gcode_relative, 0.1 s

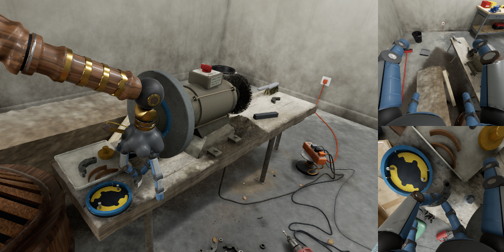R 246 -508 52, 3 13 -99, 87 -49 -4, 11, tips 0 -16 178, 129 0 170, 0 15 179, -117 0 176. L 641 195 726, 66 -56 -50, -13 -74 66, 195, tips 0 110 179, 110 0 179, 0 -110 179, -110 0 179. Base. Camera -314 -828 579, 84 25 -48, 33 -94 8

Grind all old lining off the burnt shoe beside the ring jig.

T1 G91 G1 X-1.0 Y9.6 Z9.2 A-0.6 B-0.2 C2.0 S0.0
